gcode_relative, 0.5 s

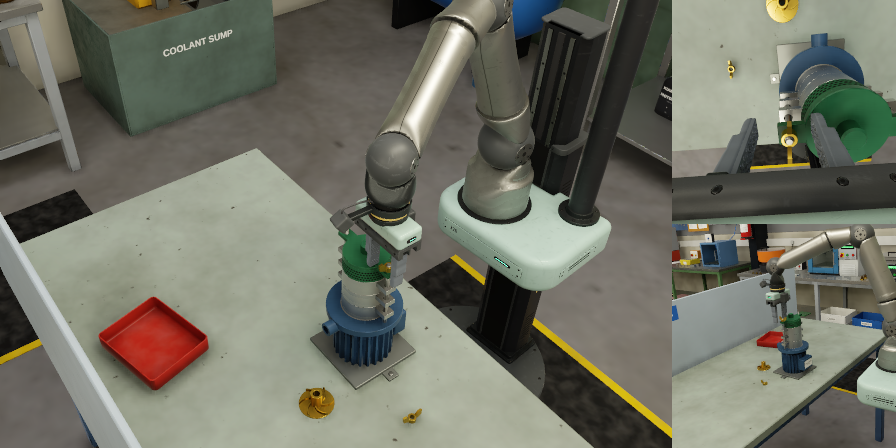R 512 127 275, 0 0 -100, -7 -100 0, 50. Base. Camera 1121 710 1117, -49 -57 -66, -76 65 1

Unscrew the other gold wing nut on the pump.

G91 G1 X-1.7 Y39.2 Z0.1
